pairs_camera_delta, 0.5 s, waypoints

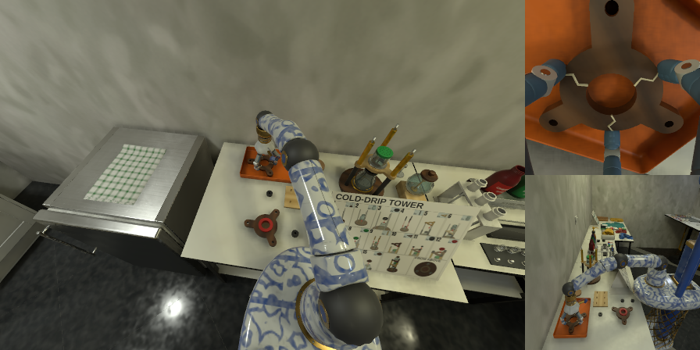R 9 -67 981, -1 60 80, -99 -12 8, 90, tips 0 -54 147, 45 26 147, -45 26 146. Base. Head 8 53. Camera 775, 0 -60 -80

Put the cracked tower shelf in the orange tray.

position x=+0 y=+6 z=+8 rotation rx=+0.0 ry=+0.0 rz=-0.5 grip=-14 thumb thumb_x=+0 thumb_y=+23 thumb_z=-3 index index_x=-29 index_y=-17 index_z=-6 middle middle_x=+29 middle_y=-16 middle_z=-6 | base forward=+0 left=+1 turn_left=+0.0
